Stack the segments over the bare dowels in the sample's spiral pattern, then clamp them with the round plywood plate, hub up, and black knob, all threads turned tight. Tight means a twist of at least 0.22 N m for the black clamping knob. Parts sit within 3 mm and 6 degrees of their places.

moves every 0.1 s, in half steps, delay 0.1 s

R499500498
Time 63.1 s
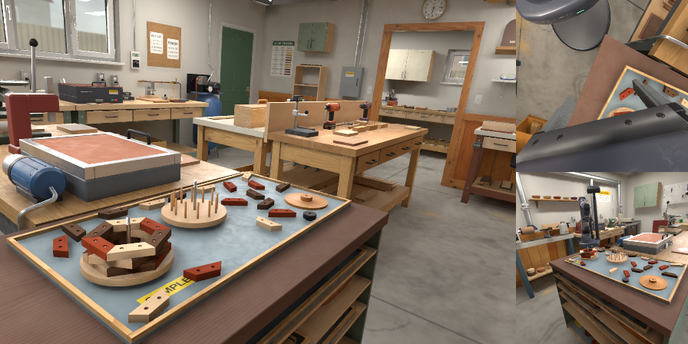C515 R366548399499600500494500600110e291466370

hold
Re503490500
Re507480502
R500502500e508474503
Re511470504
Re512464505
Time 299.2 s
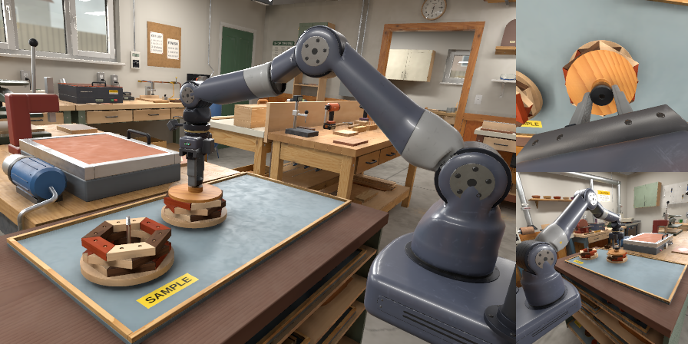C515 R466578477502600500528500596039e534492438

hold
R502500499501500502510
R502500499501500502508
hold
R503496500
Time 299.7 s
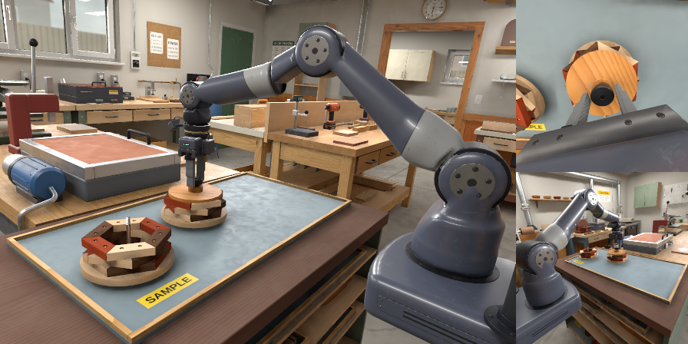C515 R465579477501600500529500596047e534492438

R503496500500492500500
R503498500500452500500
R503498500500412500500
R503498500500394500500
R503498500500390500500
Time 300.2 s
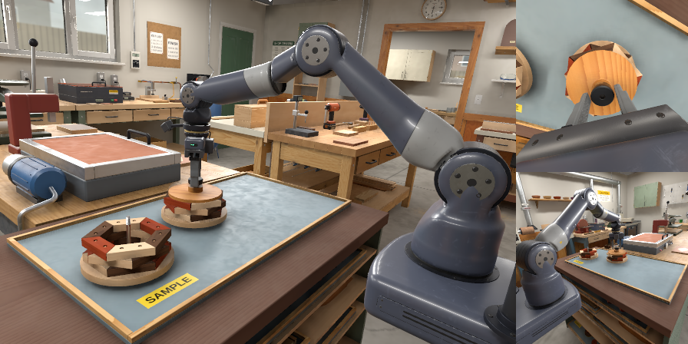C515 R465578477501600500475500597047e534491438

R503498500500388500500
R503498500502390499500
R501498502502390499500
R501498502500390500500
R503498500500390500500
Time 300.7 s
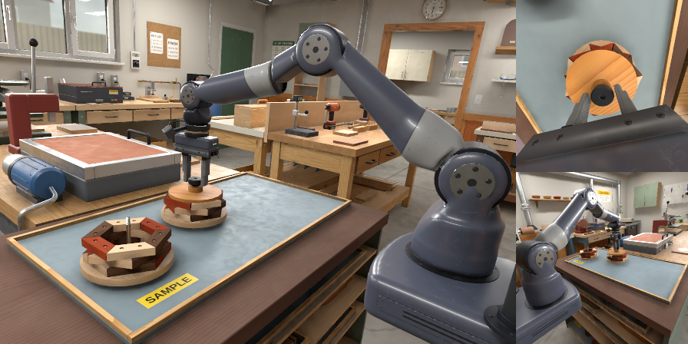C515 R465578477500600501404500527047e535491438

R503498500500388500500
R502498499500388500500
R503498500502388499500
R503498500502390499500
R502498499500390500500
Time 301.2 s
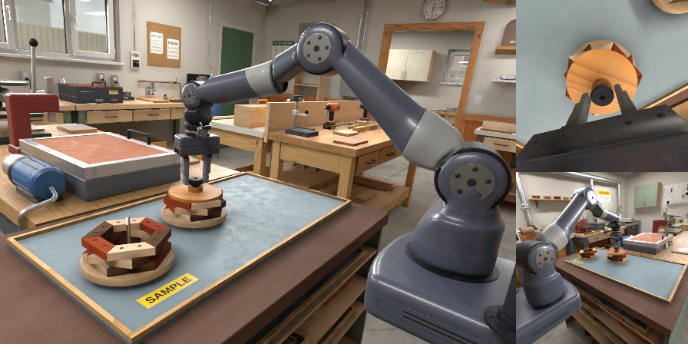C515 R465578477499600501429500430047e535490438

R502500499500388500500
R503498500500390500500
R503498500502390499500
R503498500502392499500
R502498499500390500500
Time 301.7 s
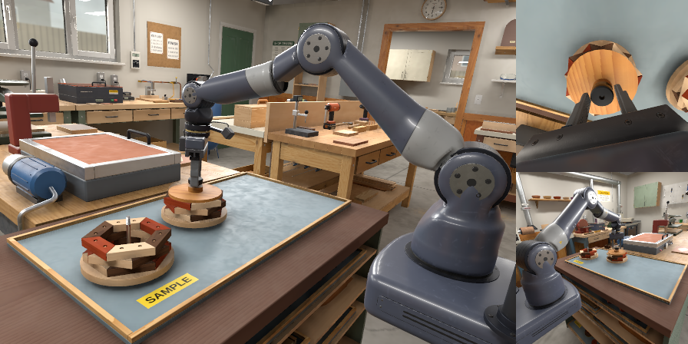C515 R465578477499600500526500403047e535491438

R503498500500390500500
R503498500502388499500
R503498500502390499500
R502498499500390500500
R504498499500390500500
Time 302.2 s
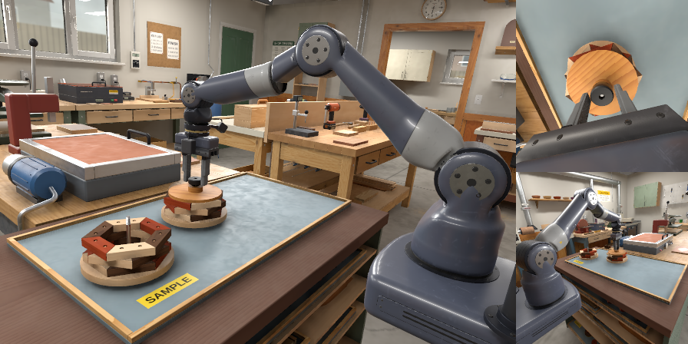C515 R465578477500600499596500474047e534491438

R504498499500390500500
R503498500500390500500
R503500500500390500500
R503500500500396500500
R503498500500436500500
